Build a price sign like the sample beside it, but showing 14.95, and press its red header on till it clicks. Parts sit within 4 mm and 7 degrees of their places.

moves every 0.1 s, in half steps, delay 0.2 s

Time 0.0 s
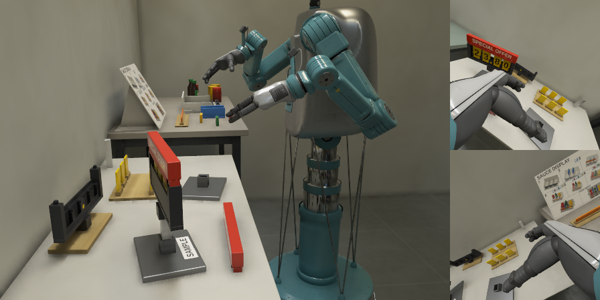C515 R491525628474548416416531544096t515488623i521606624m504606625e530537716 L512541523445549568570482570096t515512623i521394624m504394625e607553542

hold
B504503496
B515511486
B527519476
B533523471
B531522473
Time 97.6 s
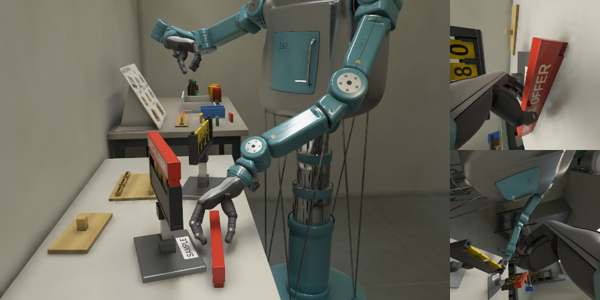C515 R468518586505577436586464463018t515531624i521563625m504564626e476497685 L492602456504575434600500507038t515480624i521426625m504426625e574528507

L500500500t500496500i500504500m500505500
Lt500496500i500504500m500505500
Lt500496500i500505500m500505500
Lt500501500i500505500m500501500
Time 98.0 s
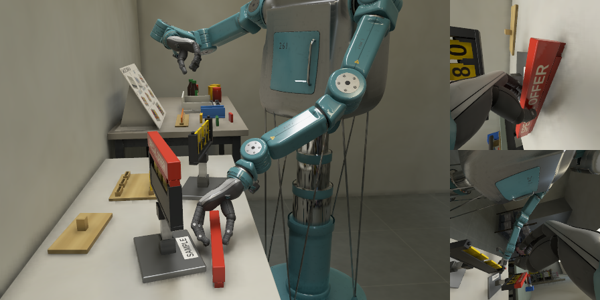C515 R468518586505577436586464463018t515531624i521563625m504564626e476497685 L492603456504575434600500507025t515473624i521433625m504433625e573528507

Lt500499500i501500500m500501500
Lt501490497i500504498m500504498
Lt502480494i500509497m501507497
Lt502476491i499514495m501509496
L500496500
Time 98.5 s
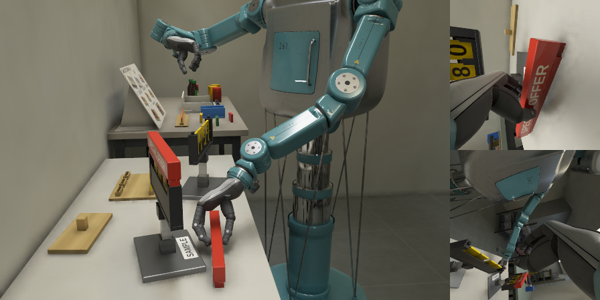C515 R468518586505577436586464463018t515531624i521563625m504564626e476497685 L492603456504575434600500507022t515473625i521436625m504436626e573528507

L499480502t502478493
L498458506501502498500
L495428525505504497500
L494406546511506493500
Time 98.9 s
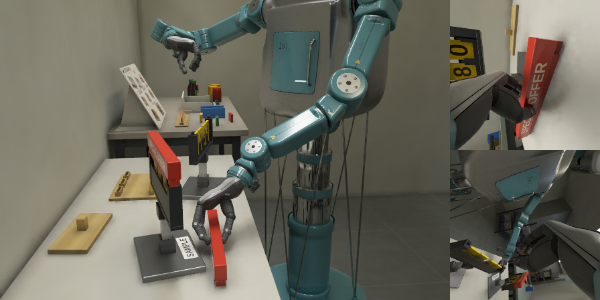C515 R468518586505577436586464463018t515531624i521563625m504564626e476497685 L492601456504575434600500507018t516470624i521436625m504436625e574528506

L490398569513508490500e528476459
L489398584514510489500
L489402594516510490500
L489406599516510490500
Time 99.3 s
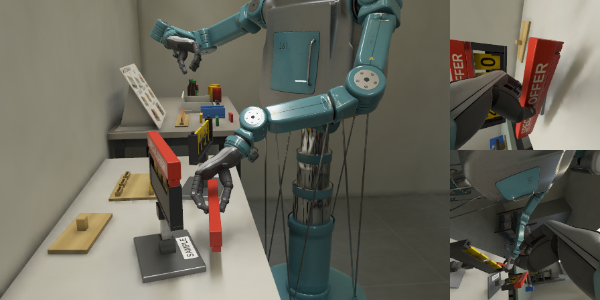C515 R468517586505577436586464463018t515531624i521563625m504564626e476497685 L491584465505579439600496503018t516470624i521436625m504436625e582525498

L487410605512510492500
L486416610509510495500
L488422614508508496500
L488426616504506498500
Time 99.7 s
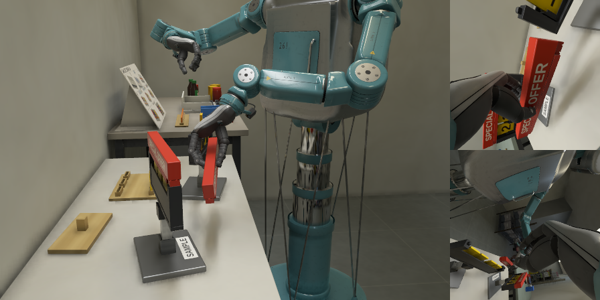C515 R468518586505577436586464463018t515531624i521563625m504564626e476497685 L489567483506584446599490495018t516470624i521436625m504436625e580522496

L486434620502506501500
L483442623497506503500e438496542
L482450627492504507500e434496552
L481458629490504510500e434498565
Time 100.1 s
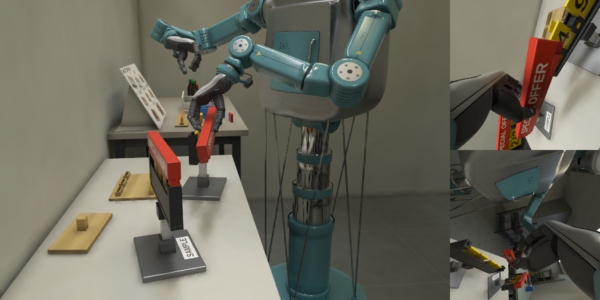C515 R468518586505577436586464463018t515531624i521563625m504564626e476497685 L487549511504586449599488488018t516470624i521436625m504436625e571522501

L481472626486502511500e440498575
L481486619484500513500e443488570
L482502599486500511500e449476551
L485514573488500508500e456470532
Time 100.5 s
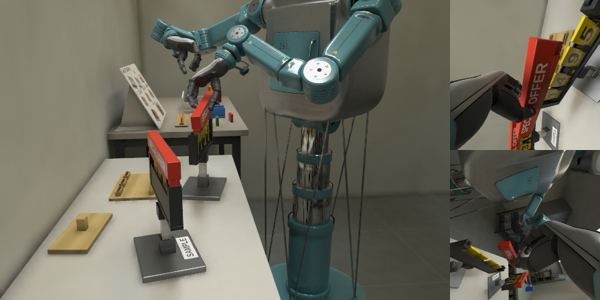C515 R468518586505577436586464463018t515531624i521563625m504564626e476497685 L483541534498583444599493486018t516470624i521436625m504436625e557521514

R500500500 L490520544492500507500e473478517
L497522523e488488508
L500518510e494494501
L500512503500500500500e495494496
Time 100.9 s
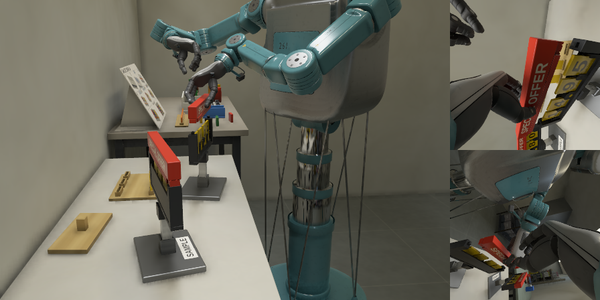C515 R468518586505577436586464463018t515531624i521563625m504564626e476497685 L479542554492576435599499487018t516470624i521436625m504436625e548516523

L498506499
Lt500478492
L500500500
hold
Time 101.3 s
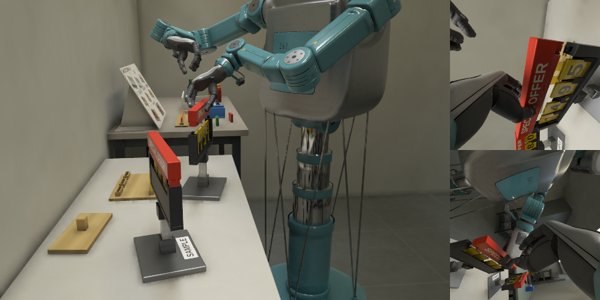C515 R468518586505577436586464463018t515531624i521563625m504564626e476497685 L479545555491576435599500487018t516470624i521436625m504436625e547515523

hold
L500502500500502500500
L500506500500504497500e496492492
L502508501501506496500e496486489
L500508500e495488491
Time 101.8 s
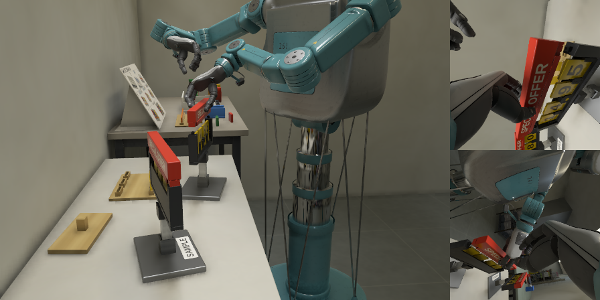C515 R468518586505577436586464463018t515531624i521563625m504564626e476497685 L479545555491576435599500486018t516470624i521436625m504436625e548515523

L500510500e497494495
L500510500e498500499
L500510500e502502501
L500510500
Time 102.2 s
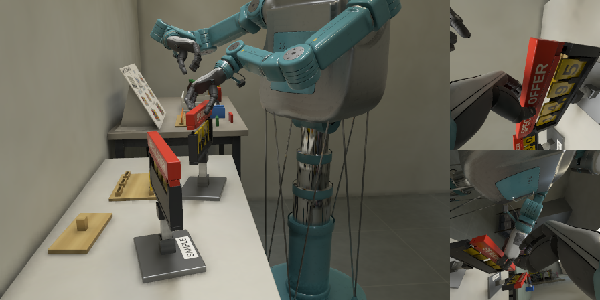C515 R468518586505577436586464463018t515531624i521563625m504564626e476497685 L479547555491576436599498484018t516470624i521436625m504436625e547513521

L500510500
L502510501
L500508500
hold
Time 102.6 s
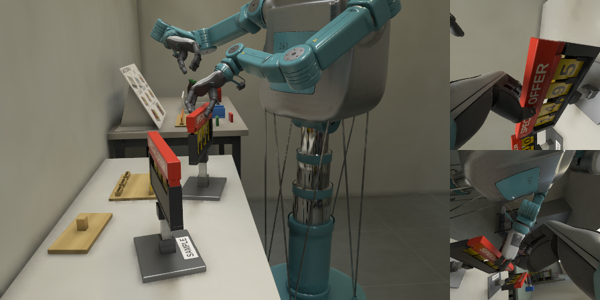C515 R468517586505577436586464463018t515531624i521563625m504564626e476497685 L479549555491576436599498484018t516470624i521436625m504436625e547514521

L500500500
hold
hold
L500504500t503468486i499521492m500512495
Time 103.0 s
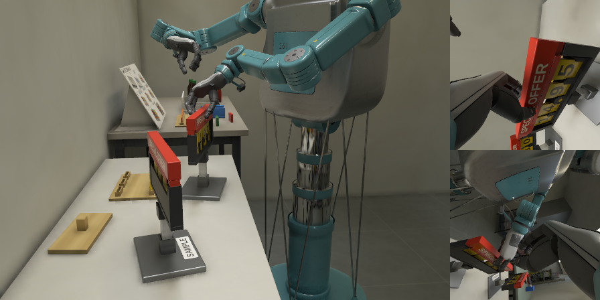C515 R468518586505577436586464463018t515531624i521563625m504564626e476497685 L479550555491576436599498484018t515470624i521436625m504436625e547514521

L500510500t504462481i499525489m500515494
L500514500t505460480i499527489m500516494
L500518500i501527488
L501522498
L501528498
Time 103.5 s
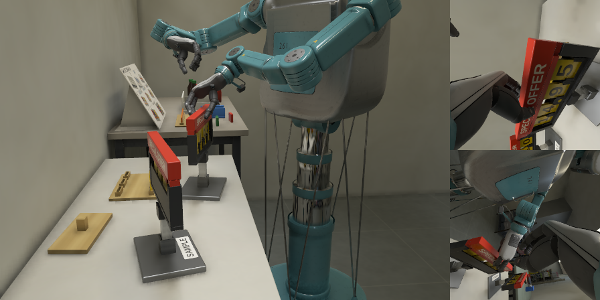C515 R468517586504577436586464463018t515531624i521563625m504564626e476497685 L479551555490576436599499484017t514469624i519437625m503436625e548515521

L503530497
L504530495
L504532495
L504534495
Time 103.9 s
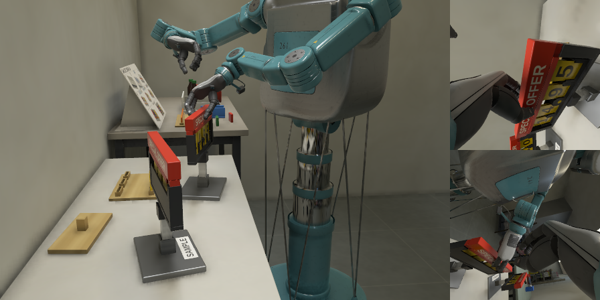C515 R469517586504577436586464463018t515531624i521563625m504564626e476497685 L479551556490576435599500484017t512469624i519437625m502436625e548515522

L505536494
hold
hold
hold
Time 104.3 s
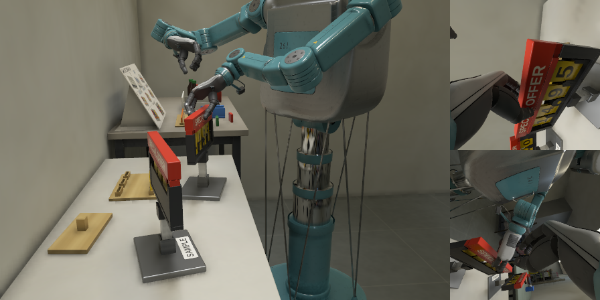C515 R469517586504577436586464463018t515531624i521563625m504564626e476497685 L479552556489575435599501484017t511469624i518437625m502436625e548515522

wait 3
L503524493
L505514494
L503502493
L502494494
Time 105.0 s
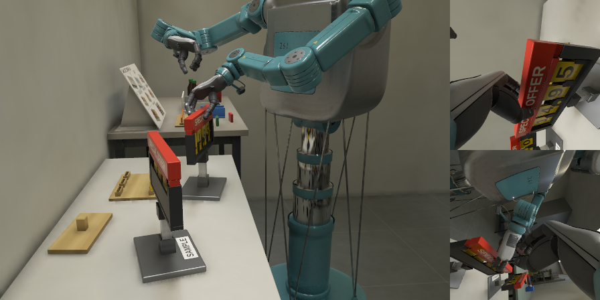C515 R469517586504577436586464463018t515531624i521563625m504564626e476497685 L479552556489575435599500484017t511469624i518437625m502436626e548515522

L501488496
L501482498
L500482500
L499488502
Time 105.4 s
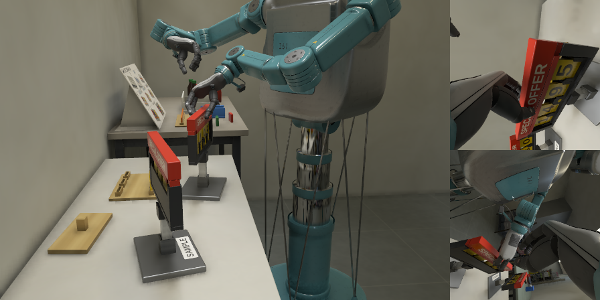C515 R468518586505577436586464463018t515531624i521563625m504564626e476497685 L479551555491576436599498484017t515469624i519437625m503437626e548515521

L499492502t504460479m502514493
hold
hold
hold
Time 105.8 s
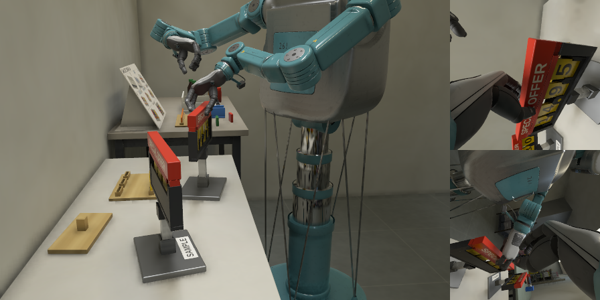C515 R468517586505577436586464463018t515531624i521563625m504564626e476497685 L479548555491576436599498484017t515469624i519437625m503437626e547514521

hold
L502506501
L503514503497498500500
L503516503
L500510503
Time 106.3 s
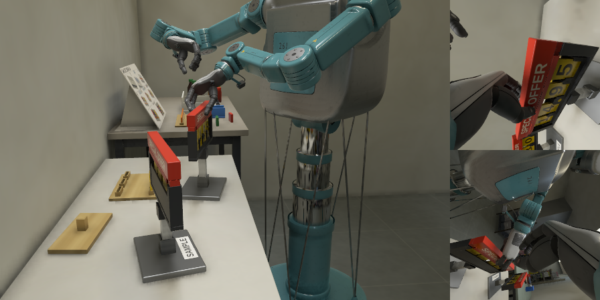C515 R468517586505577436586464463018t515531624i521563625m504564626e476497685 L479548555491576436599498484017t515469624i519437625m504437626e547514521

Lt503460479
L500502500
hold
hold
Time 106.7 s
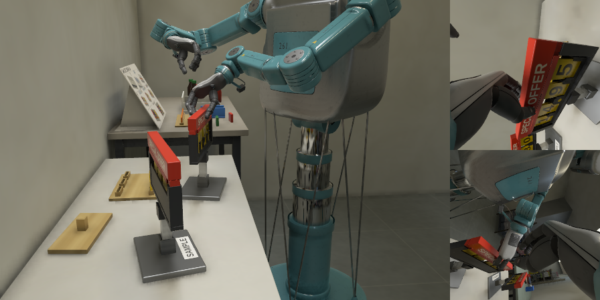C515 R468517586505577436586464463018t515531624i521563625m504564626e476497685 L479551555491575435599498485017t515469624i519437625m504437626e548515522

Lt502469486i501520492m500512495
Lt500489497i500507498m500504499
Lt500501500i499500500m500499500
Lt500501500i499499500
Lt500501500i500498500m500498500
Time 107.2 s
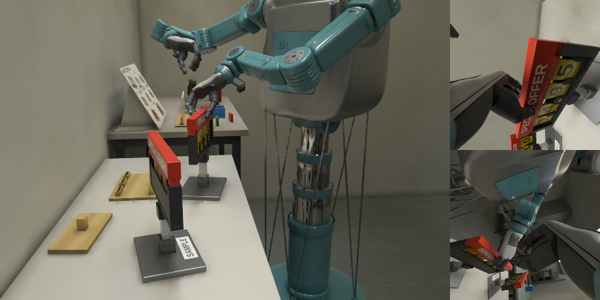C515 R468517586505577436586464463018t515531624i521563625m504564626e476497685 L479551555491575435599498485018t514470624i520437625m504437626e548515522

Lt500501500i500498500m500498500
Lt500506500i500494500m500494500
Lt500508499i501491500m500493499
Lt501506500i501494500
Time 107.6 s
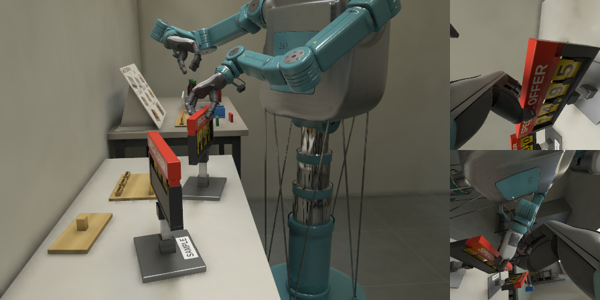C515 R468517586505577436586464463018t515531624i521563625m504564626e476497685 L480551555491575435599498485024t514473624i519434625m504434626e548515522

Lt501502500i501498500
L500498500
L500480500i501501500
L501460498
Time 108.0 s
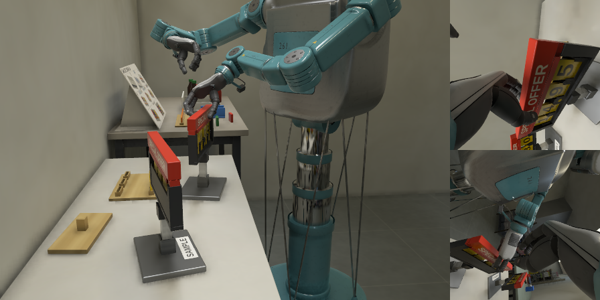C515 R468517586505577436586464463018t515531624i521563625m504564626e476497685 L479551555491575435599498485037t515479624i520427625m504427625e548515522

L502444494502498501500e486470486
L505436484503498503500e481450469
L513434452511494506500e494440434
L523438421518490509500e525456409
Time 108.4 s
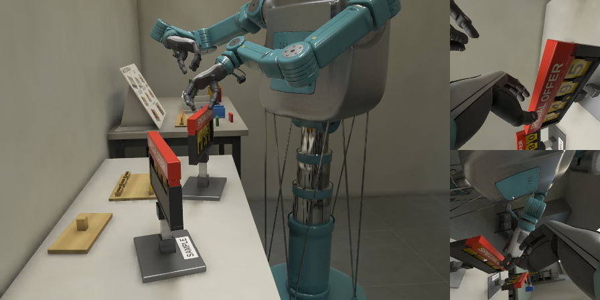C515 R468517586505577436586464463018t515531624i521563625m504564626e476497685 L480541555491576435599499485037t515479624i521428625m504427625e546512521

L527440396524490512500e555476398
L529442387526490513500e573486400
L526446392524490512500
L521454404522492510500
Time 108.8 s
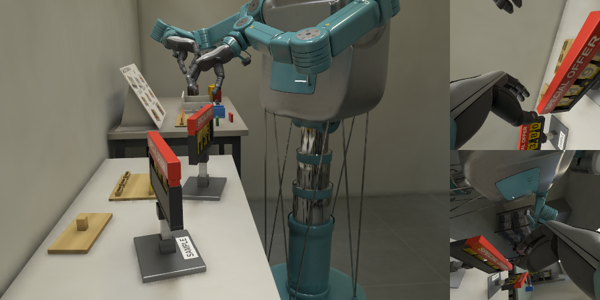C515 R468518586505577436586464463018t515531624i521563625m504564626e476497685 L484530540489582444599506490037t515479624i521428625m504427625e550503503

L517464421517496508500
L513474439513498506500
L507484459507498503500
L503490474504498501500
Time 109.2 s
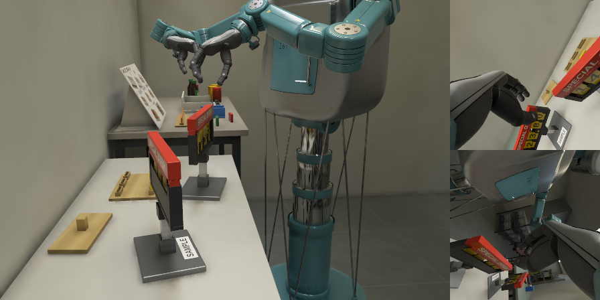C515 R468517586505577436586464463018t515531624i521563625m504564626e476497685 L488520520485589458599515497037t515479624i521428625m504427625e566501487

L503494484503498500500
L502496488502498501500
hold
hold
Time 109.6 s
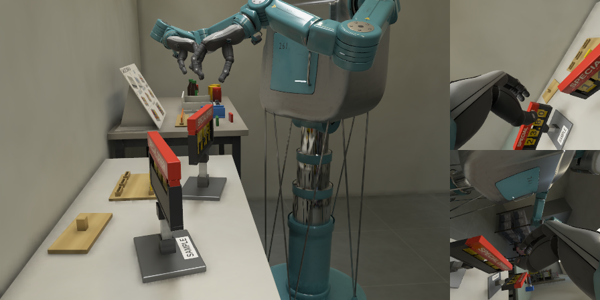C515 R468518586505577436586464463018t515531624i521563625m504564626e476497685 L490517514484591462599517499037t515479624i521428625m504427625e571500484

hold
hold
hold
hold
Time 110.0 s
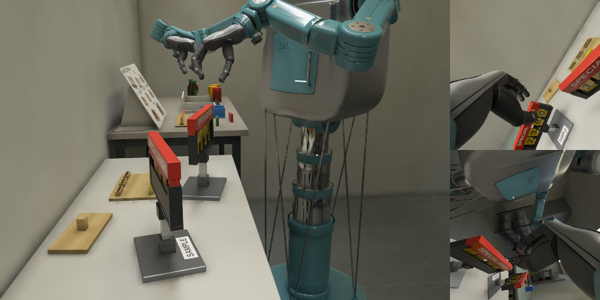C515 R468518586505577436586464463018t515531624i521563625m504564626e476497685 L490517513484591462598517500037t515479624i521428625m504427625e572500483

hold
hold
hold
hold
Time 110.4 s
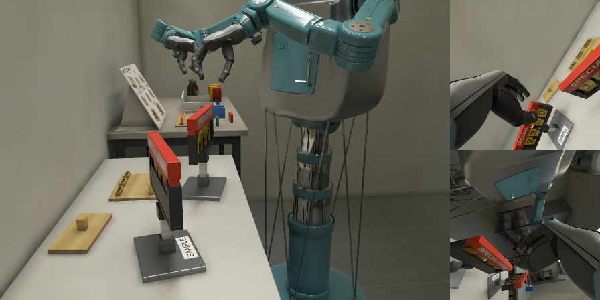C515 R468518586505577436586464463018t515531624i521563625m504564626e476497685 L490517513484591462598517500037t515479624i521428625m504427625e572500484

done
